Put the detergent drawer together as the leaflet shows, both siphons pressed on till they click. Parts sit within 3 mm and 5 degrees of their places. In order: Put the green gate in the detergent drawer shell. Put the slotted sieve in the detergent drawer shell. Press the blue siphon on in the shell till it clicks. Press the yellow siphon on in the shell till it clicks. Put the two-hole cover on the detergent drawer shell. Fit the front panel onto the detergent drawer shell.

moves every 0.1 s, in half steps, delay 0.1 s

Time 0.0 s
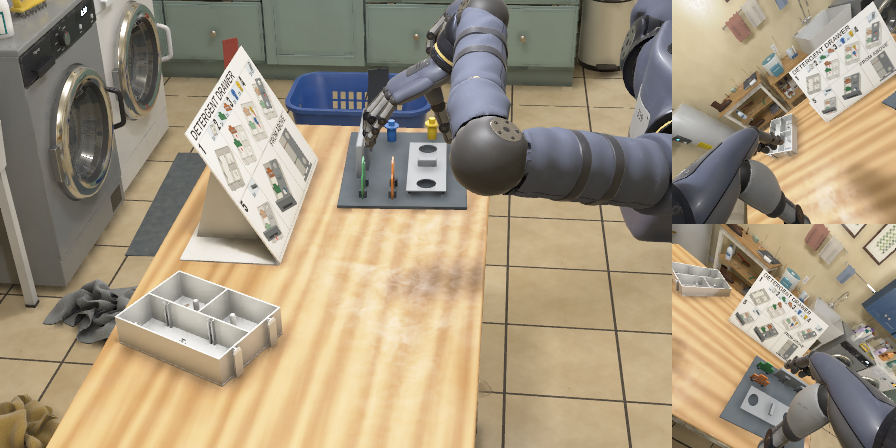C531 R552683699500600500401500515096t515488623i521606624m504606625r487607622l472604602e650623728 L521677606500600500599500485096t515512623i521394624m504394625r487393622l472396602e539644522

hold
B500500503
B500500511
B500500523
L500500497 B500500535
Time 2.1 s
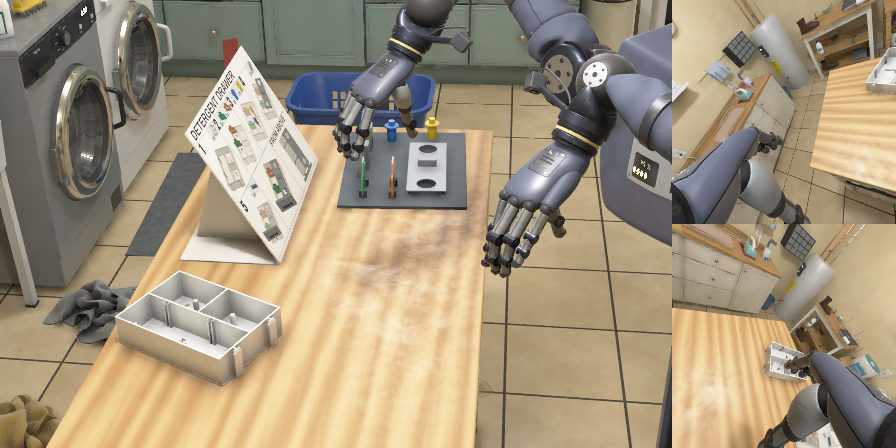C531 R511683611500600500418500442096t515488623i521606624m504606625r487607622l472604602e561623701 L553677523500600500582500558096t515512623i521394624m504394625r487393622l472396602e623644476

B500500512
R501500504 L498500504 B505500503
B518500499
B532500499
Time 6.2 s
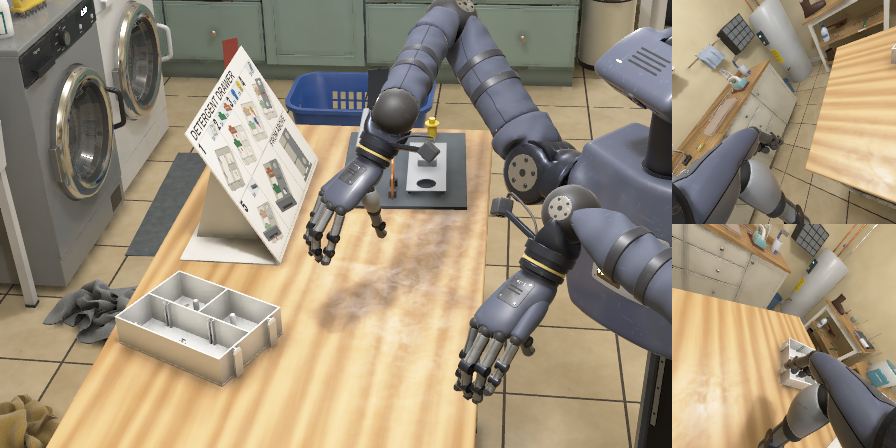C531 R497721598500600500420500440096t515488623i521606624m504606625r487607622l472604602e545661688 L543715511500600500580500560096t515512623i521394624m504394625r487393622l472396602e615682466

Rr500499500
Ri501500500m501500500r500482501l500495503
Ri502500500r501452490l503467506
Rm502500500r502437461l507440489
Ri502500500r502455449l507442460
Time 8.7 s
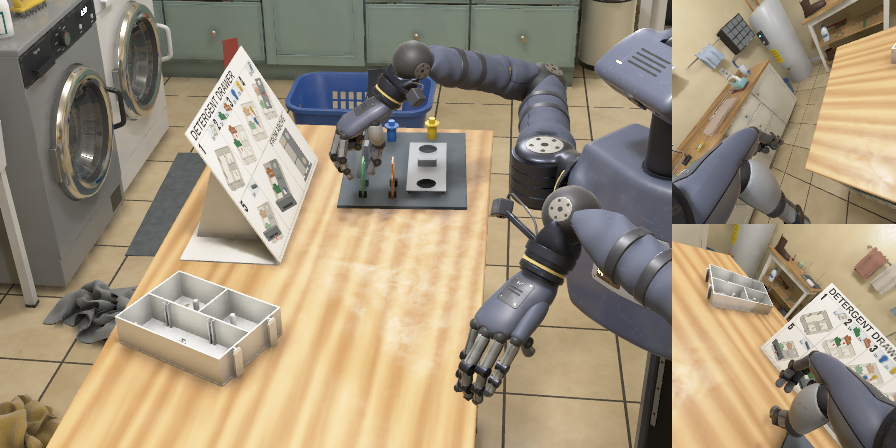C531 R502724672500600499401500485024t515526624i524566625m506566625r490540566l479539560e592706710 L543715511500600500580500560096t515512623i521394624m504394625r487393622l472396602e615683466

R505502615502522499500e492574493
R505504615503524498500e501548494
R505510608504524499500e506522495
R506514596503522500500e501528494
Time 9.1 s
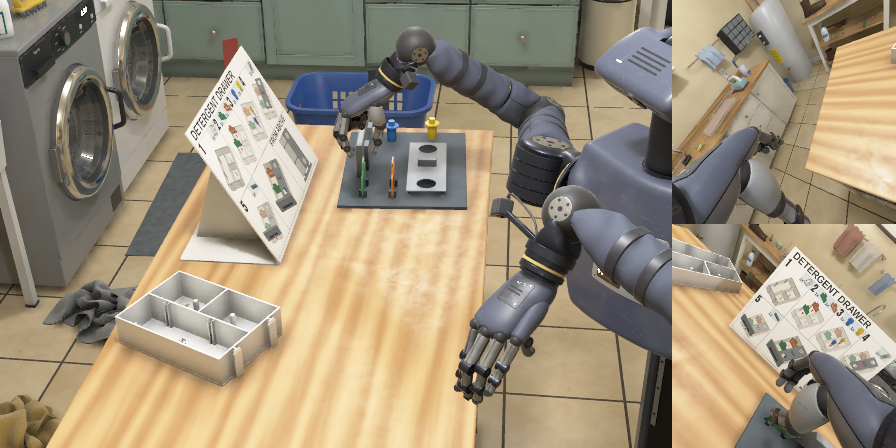C531 R503725696500600499400500500026t515526624i524568626m506567625r490540566l479539560e592722709 L543715511500600500580500560096t515512623i521394624m504394625r487393622l472396602e615683466

R506524566e500534493
R501532537502506499500e502526493
R499528516502502499500 L500500500
R501518504
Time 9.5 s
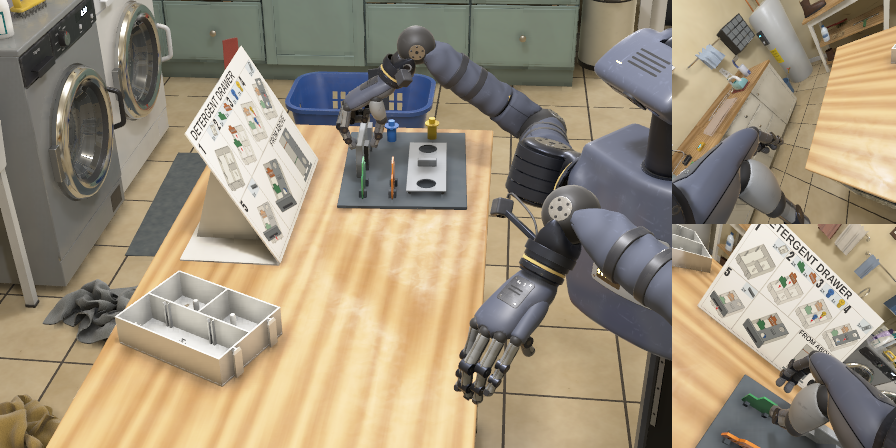C531 R504730711500600499401500511026t515526624i524568626m506567625r490540566l479539560e593728707 L543715511500600500580500560096t515512623i521394624m504394625r487393622l472396602e615683466

R503510500
R501506502
hold
hold
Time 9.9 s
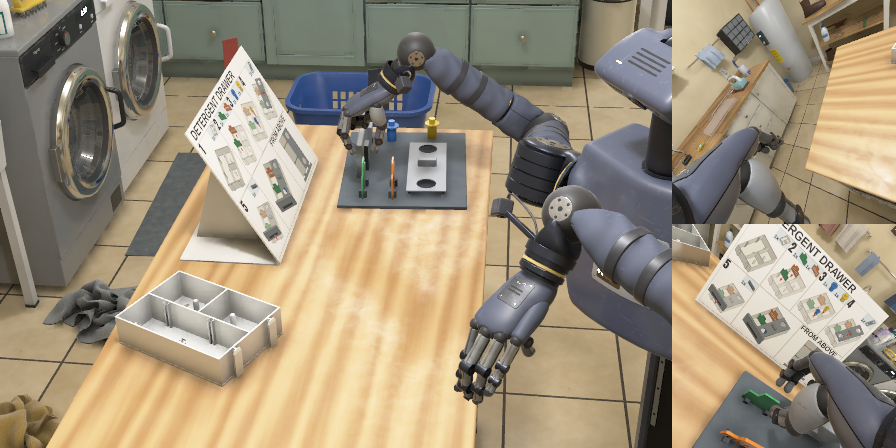C531 R504733711500600500401500511026t515526624i524568626m506567625r490540566l479539560e594729707 L543715511500600500580500560096t515512623i521394624m504394625r487393622l472396602e615683466

hold
hold
R499518498501498502500t500505500i500494500m500495500
R498536497
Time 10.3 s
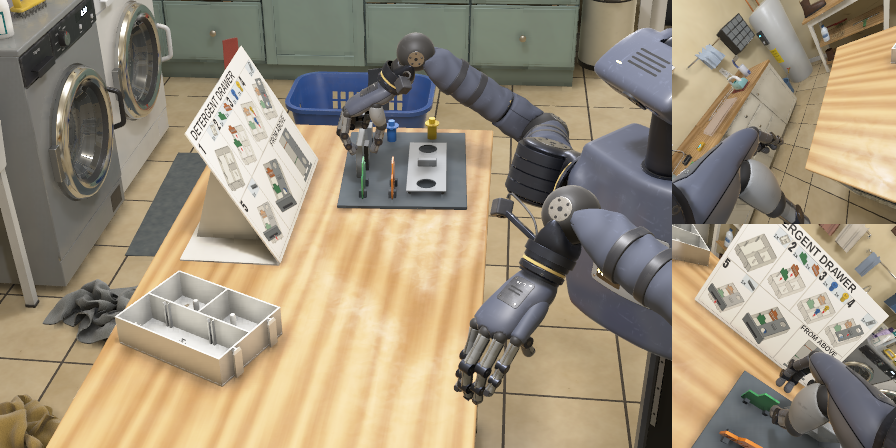C531 R504734711500600500401500511026t515526624i524568626m506567625r490540566l479539560e594729707 L543715511500600500580500560096t515512623i521394624m504394625r487393622l472396602e615683466

R499540498t500505500i500494500m500495500
R500534500t500505500i500494500m500495500
R500520500t500504500i500494500m500495500
Rt500505500i500494500m500495500
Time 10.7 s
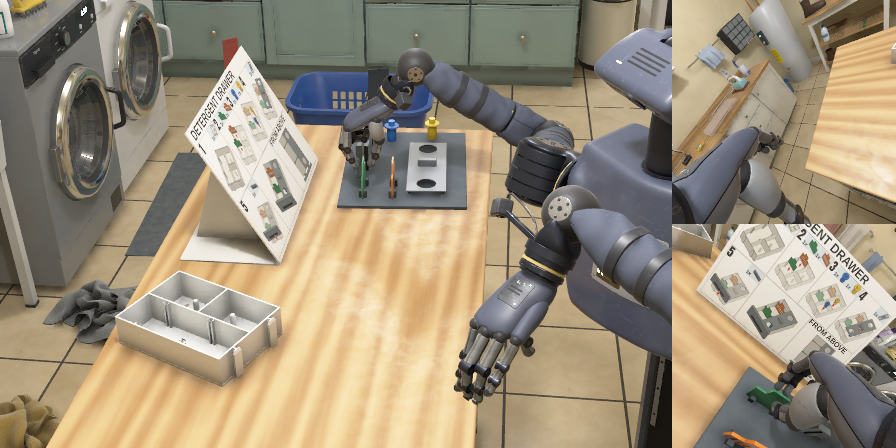C531 R504742711500600500400500510012t515533625i524560626m506560626r490540566l479539560e596733705 L543715511500600500580500560096t515512623i521394624m504394625r487393622l472396602e615683466

R500500500t500505500i500494500m500495500
Rt500505500i500494500m500495500
Rt500505500m500494500
Rt500502500m500498500
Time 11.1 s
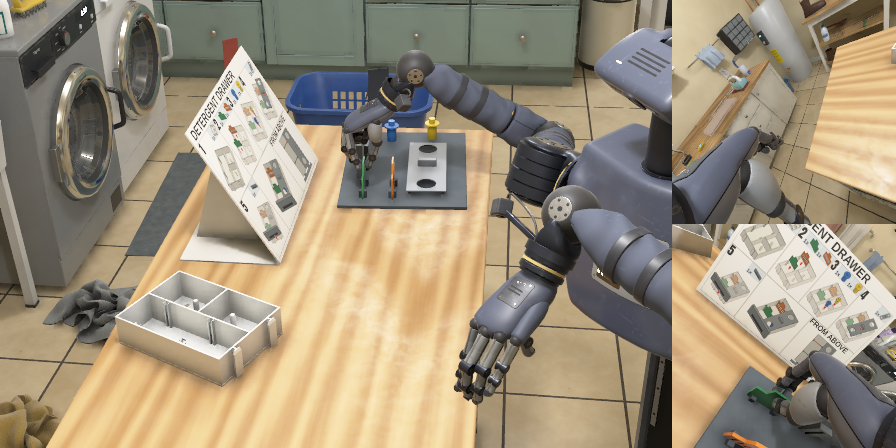C531 R504742711500600500400500510001t515537625i524553626m506554626r490540566l479539560e596733705 L543715511500600500580500560096t515512623i521394624m504394625r487393622l472396602e615683466

Rt500505498i499496498m500499498
Rt501510496i498495497m500497497r500500497l500500498
Rt501513495i498494497m500496497l501500497
Rr500500497
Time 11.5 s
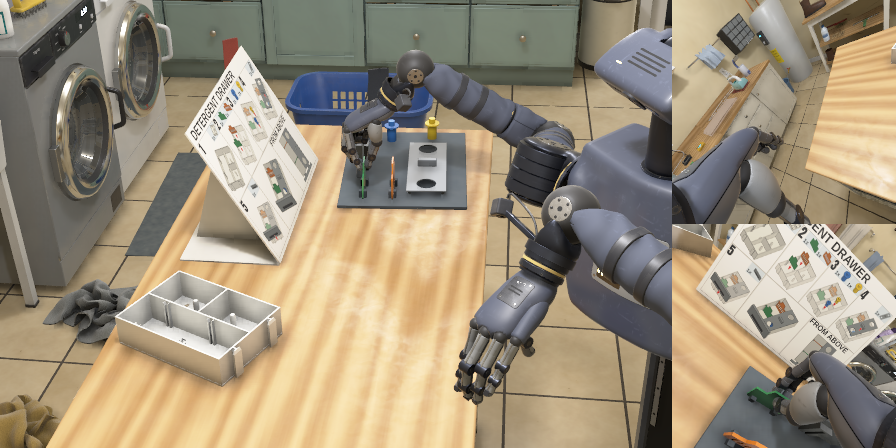C531 R504742711500600500400500510000t515539624i524552626m506553625r490540565l479539559e596733705 L543715511500600500580500560096t515512623i521394624m504394625r487393622l472396602e615683466

Rt501511496i498493498m500495498r500500497l501501497
Rr500500497
Rr500500497l500500498
Rr500500497l500500498
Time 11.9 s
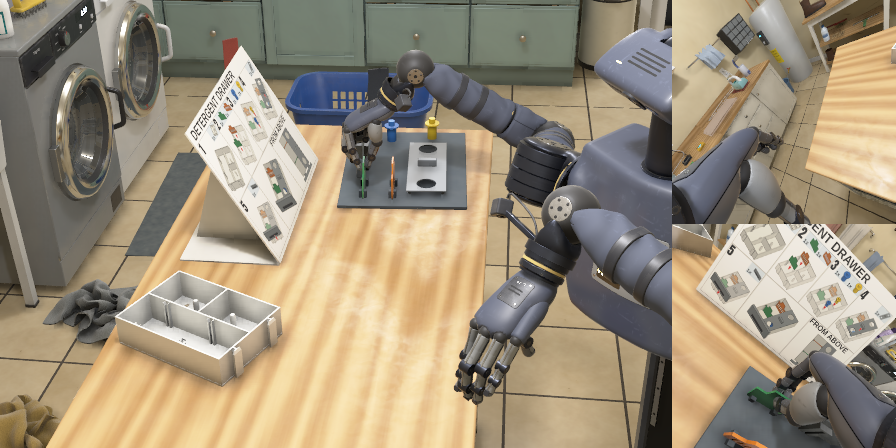C531 R504742711500600500400500510000t515539624i524552626m507553625r490540561l479540555e596733705 L543715511500600500580500560096t515512623i521394624m504394625r487393622l472396602e615683466

R500498500
R500480500m499496498r500501497l500501498
R498462494
R485454471500502500500e471480512
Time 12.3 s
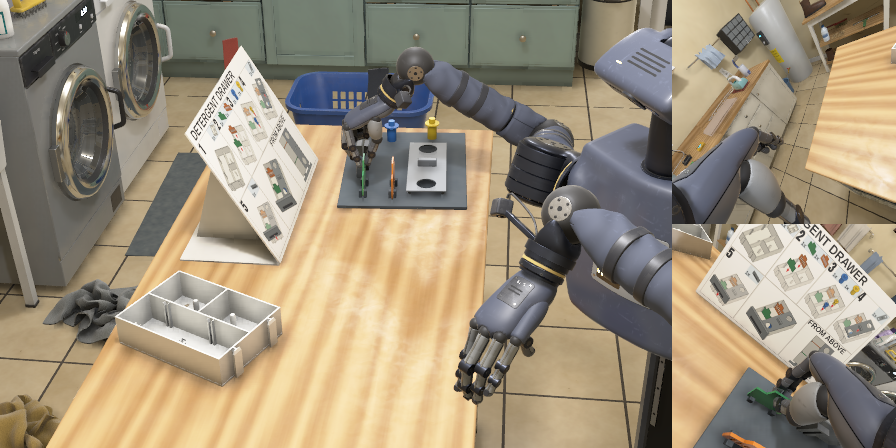C531 R504739711500600500401500510000t515539624i524552626m506553625r490540558l479540553e596732705 L543715511500600500580500560096t515512623i521394624m504394625r487393622l472396602e615683466

R470456442500504500500r500501499l500501499e455476514
R457470422500508500500e448472515
R450484409500510500500e441474512
R450490405500510500500r499501499l500501499e435474510
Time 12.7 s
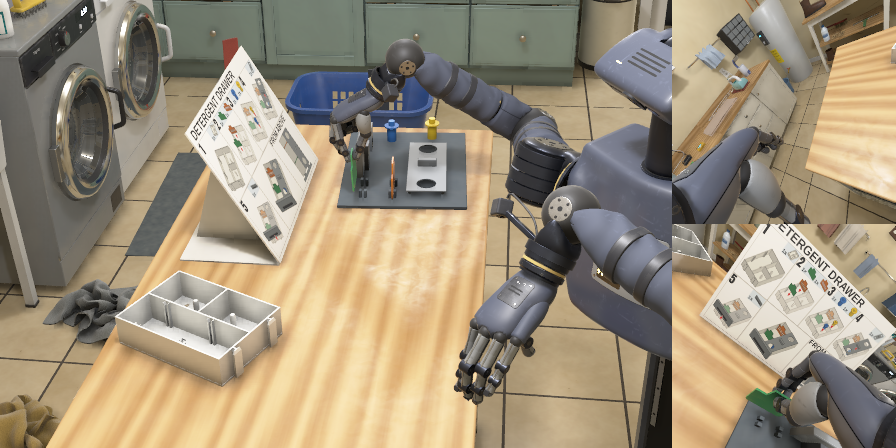C531 R497732698500600500401500514000t515539624i524552626m506553625r490541557l478541552e588727708 L543715511500600500580500560096t515512623i521394624m504394625r487393622l472396602e615683466

R451492404500510500500e428468508
R451494404500512500500e420466504
R450492405500512500500r500502499e406466496
R450492405500510500500e401468490
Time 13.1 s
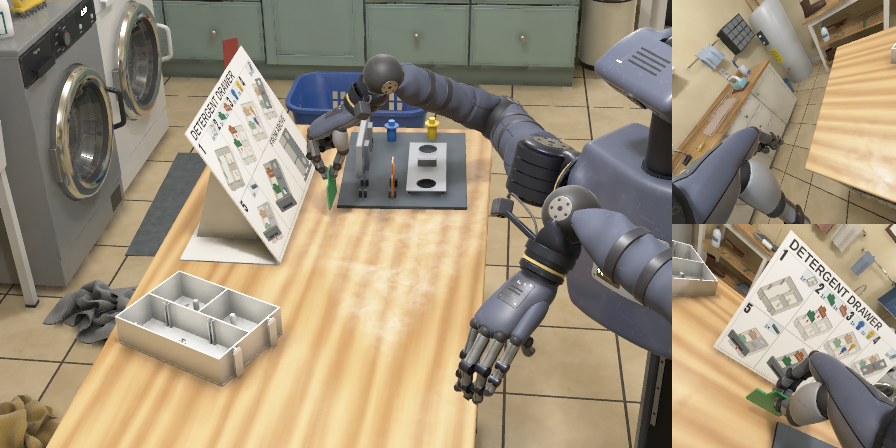C531 R486730678500600501403500523000t515539624i524552626m506553625r490542556l478542551e573721710 L543715511500600500580500560096t515512623i521394624m504394625r487393622l472396602e615683466

R450492405498510501500
R450492405498510501500
R450492405500510500500
R451492404500510500500
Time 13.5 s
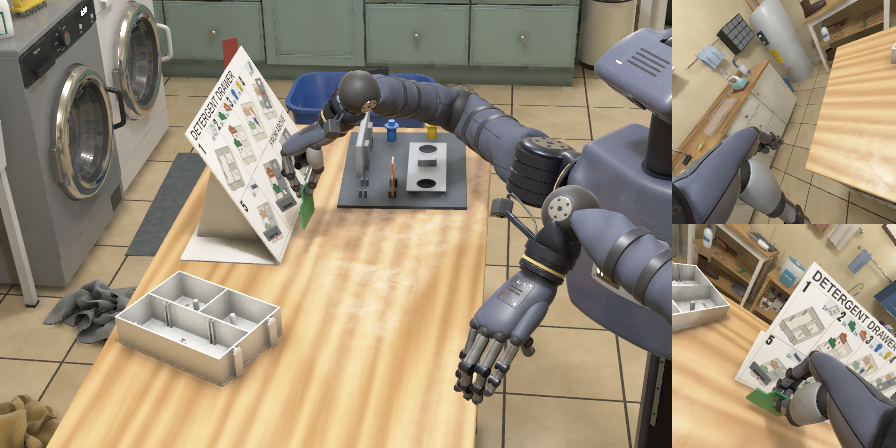C531 R475728658500600500405500530000t515539624i524552626m506553625r490543555l478542551e551713706 L543715511500600500580500560096t515512623i521394624m504394625r487393622l472396602e615683466

R448492403500510500500
R448492403500510500500
R450492405501512502500
R451492404501512502500
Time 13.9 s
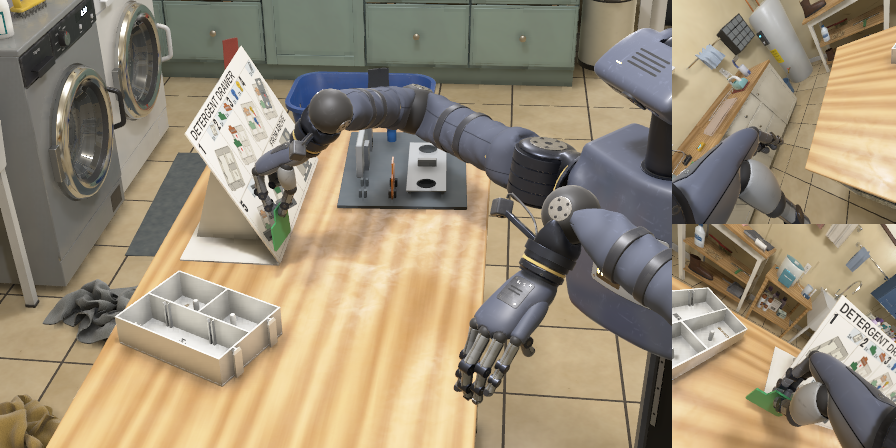C531 R463727637500600501407500537000t515539624i524552626m506553625r490543555l478542551e529707695 L543715511500600500580500560096t515512623i521394624m504394625r487393622l472396602e615683466

R451492404498510501500
R450492405498510501500e431478414
R451492407500510500500e439476411
R451490407501510502500e443478400
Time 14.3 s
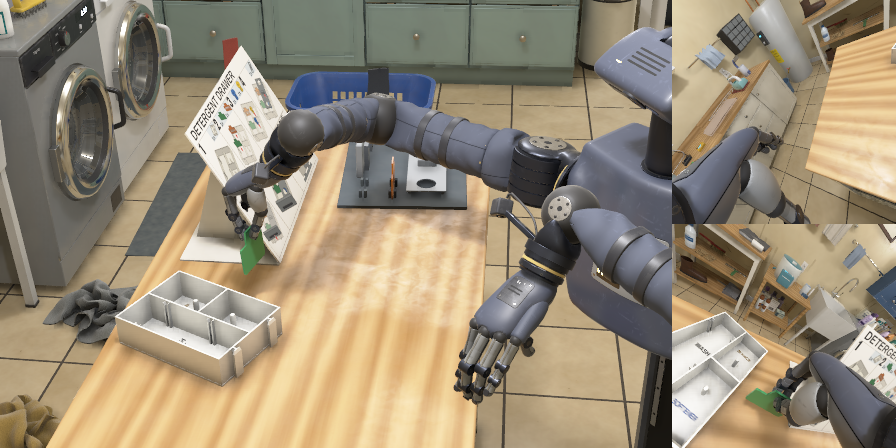C531 R452725617500600500410500545000t515539624i524552626m506553625r490543555l478542551e511702677 L543715511500600500580500560096t515512623i521394624m504394625r487393622l472396602e615682466

R451492404501510502500e452482398
R451492404498510501500
R451494407498510501500
R452500411500510503500
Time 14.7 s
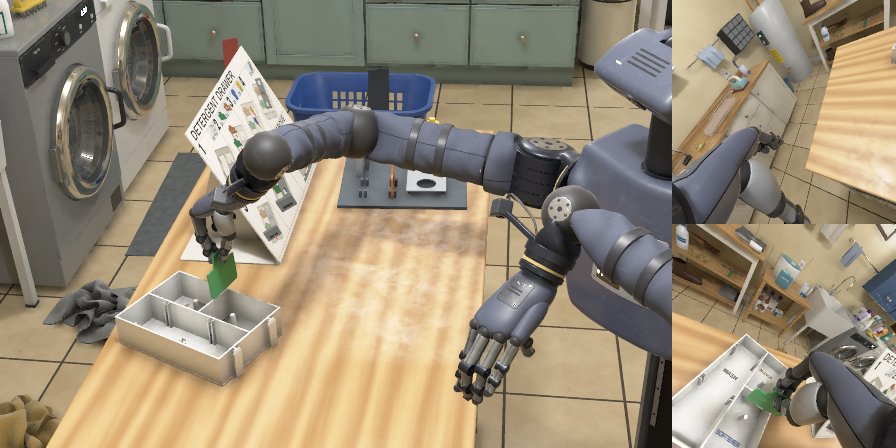C531 R441724597500600501414500551000t515539624i524552626m506553625r490543555l478542551e500698655 L543715511500600500580500560096t515512623i521394624m504394625r487393622l472396602e615683466

R457506417501510502500
R470514442501508502500
R483522468
R493522490498500501500
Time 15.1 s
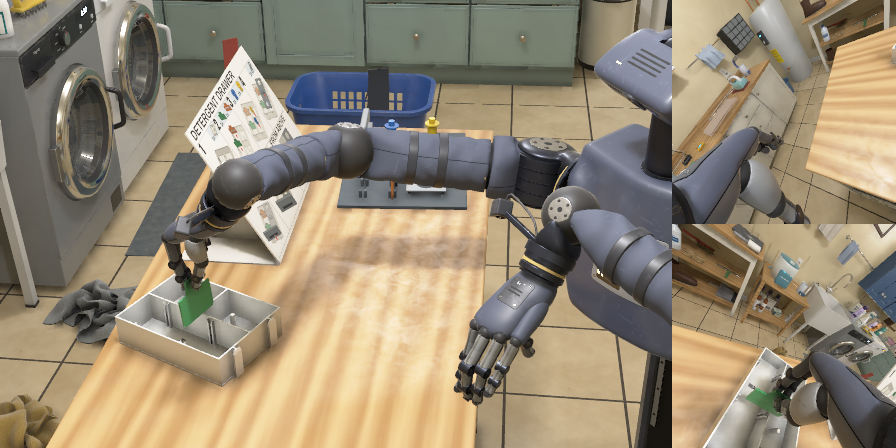C531 R433725581500600502418499557000t515539624i524552626m506553625r490543555l478542551e496697634 L543715511500600500580500560096t515512623i521394624m504394625r487393622l472396602e615683466

R497516500
R500508500
R502506499
hold
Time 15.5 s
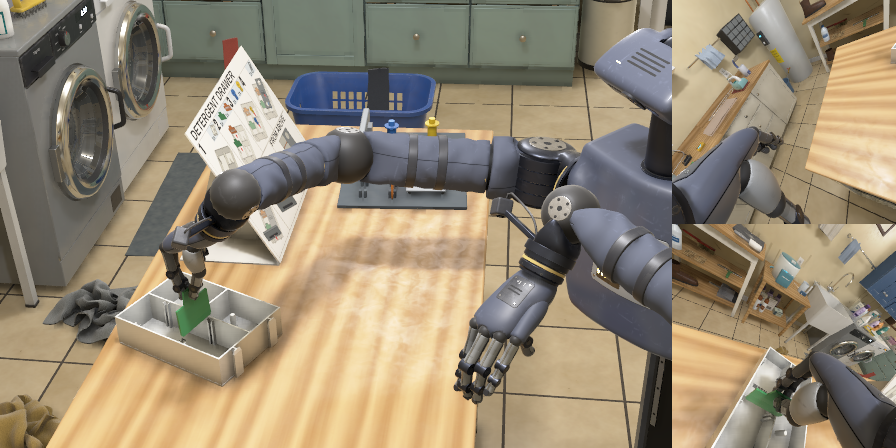C531 R433729581500600501418500557000t515539624i524552626m506553625r490543555l478542551e496698633 L543715511500600500580500560096t515512623i521394624m504394625r487393622l472396602e615683466

hold
hold
R500500500501500502500
R503500498502502506500
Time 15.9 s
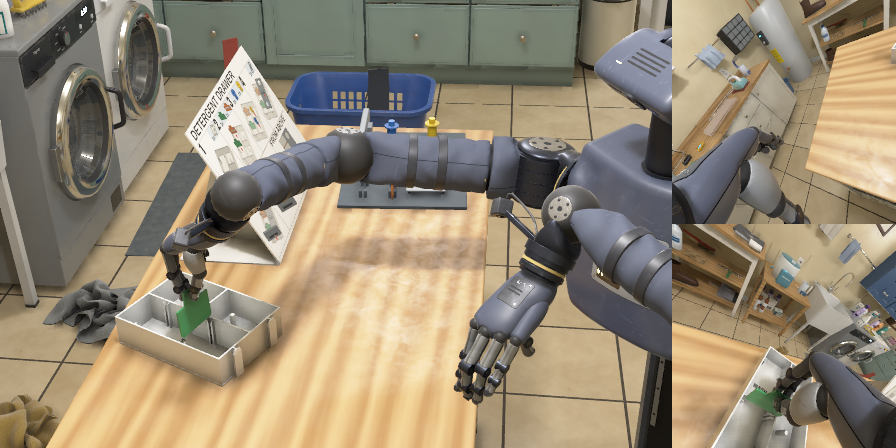C531 R433729581500600501417499556000t515539624i524552626m506553625r490543555l478542551e496699633 L543715511500600500580500560096t515512623i521394624m504394625r487393622l472396602e615683466

R506502495503502508500e500494500
R506502495505504509500
R505502496
R502508499
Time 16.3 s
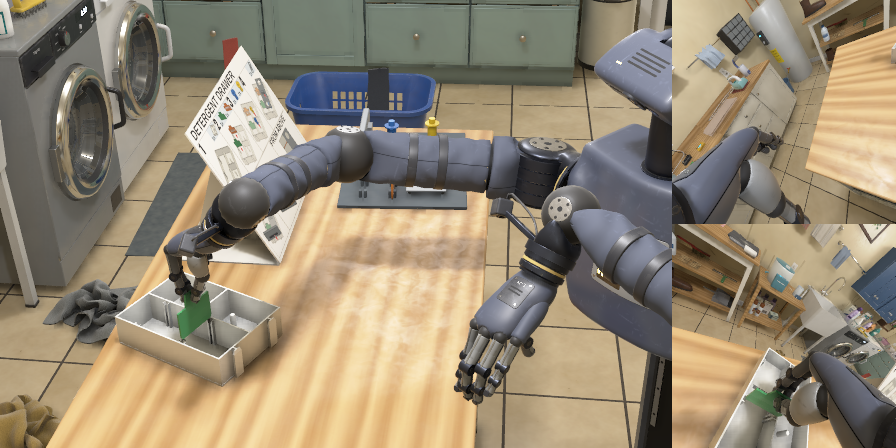C531 R434729580494600504419493558000t515539624i524552626m506553625r490543555l478542551e496698633 L543715511500600500580500560096t515512623i521394624m504394625r487393622l472396602e615683466

R500512500
R500512500
R500510500
R500510500
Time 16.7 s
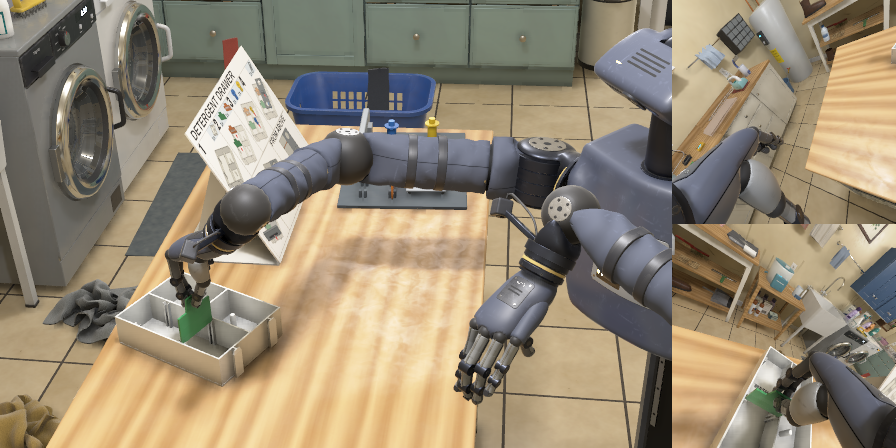C531 R434732580494600504419493558000t515539624i524552626m506553625r490543555l478542551e496699633 L543715511500600500580500560096t515512623i521394624m504394625r487393622l472396602e615683466

R500512500
R500512500
R500510500
R500510500
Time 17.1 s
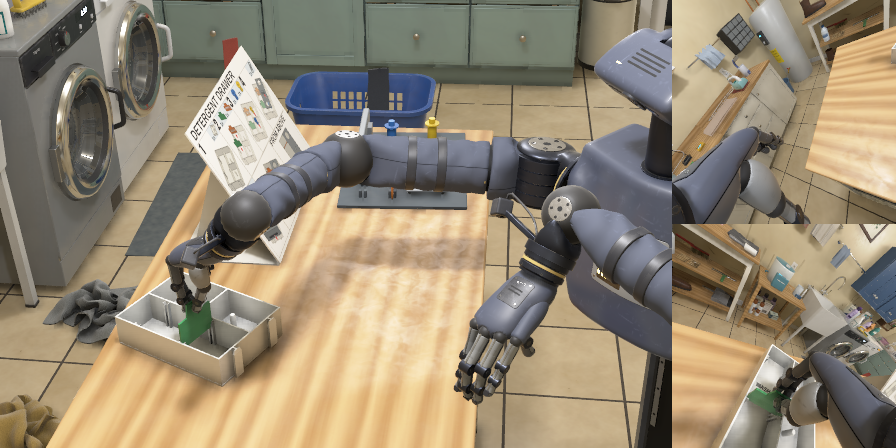C531 R434734580494600504419493558000t515539624i524552626m506553625r490543555l478542551e496700634 L543715511500600500580500560096t515512623i521394624m504394625r487393622l472396602e615683466

R500512500
R500512500
R500512500
R503510500
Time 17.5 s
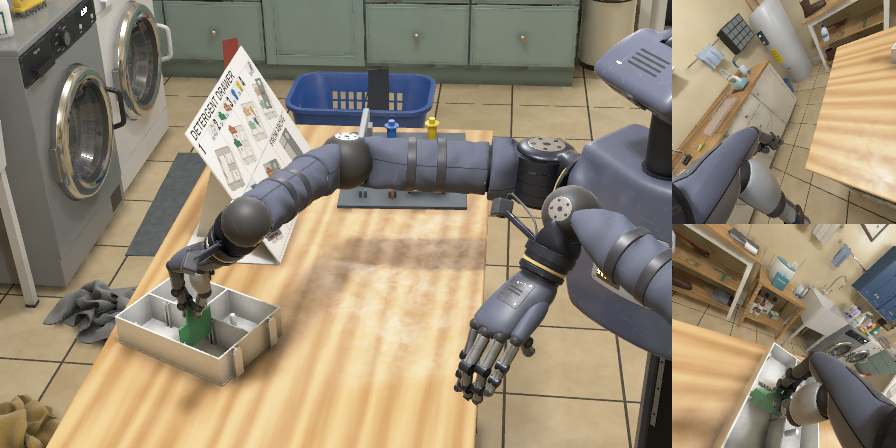C531 R433737580494600504419493558000t515539624i524552626m506553625r490543555l478542551e496701634 L543715511500600500580500560096t515512623i521394624m504394625r487393622l472396602e615683466

R503510500
R500510500
R500512500
R500512500
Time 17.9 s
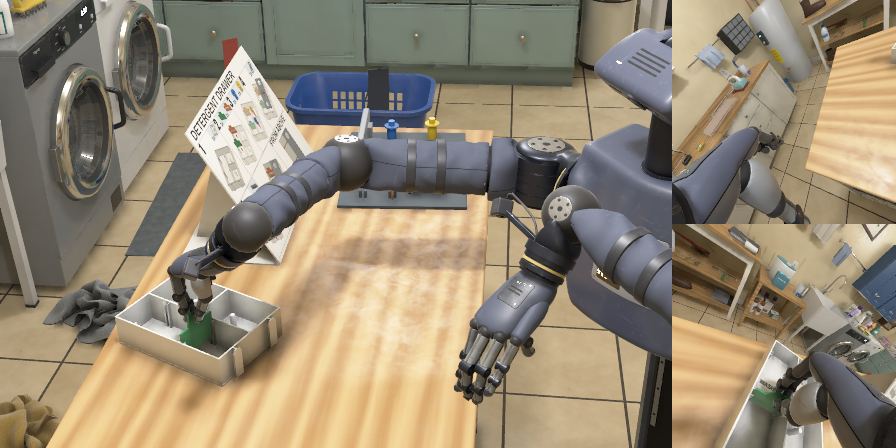C531 R434739580494600504419493558000t515539624i524552626m506553625r490543555l478542551e496703634 L543715511500600500580500560096t515512623i521394624m504394625r487393622l472396602e615683466

R500512500
R500510500
R500510500
R502510499
